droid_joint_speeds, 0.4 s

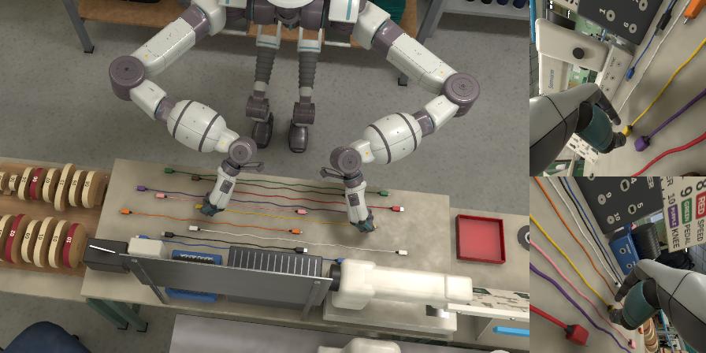R joints 130 39 -100 110 39 -99 63, 803 -196 34, 7 -57 -82, 99 -3 11, 8, tips 22 38 153, 24 78 155, 8 54 93. L joints 126 57 -94 113 34 -91 51, 793 362 41, 5 58 -81, -99 -5 -10, 8, tips 21 -38 154, 24 -79 155, 9 -54 93. Torso joints 274. Base. Camera 1466 73 1757, -42 -4 -91, -13 99 1

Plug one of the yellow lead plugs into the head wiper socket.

[-0.04, 0.05, -0.03, 0.00, -0.05, 0.06, 0.00, 0.94, 0.000, 0.000, 0.000, -0.002, -0.001, 0.000, 0.000, 0.000, 0.000, -0.07, -0.01, -0.01, -0.02, -0.06, 0.03, 0.04, 0.93, 0.000, 0.000, 0.000, 0.000, 0.000, 0.000, 0.000, 0.000, 0.000, 0.000, 0.000, 0.000, 0.000]
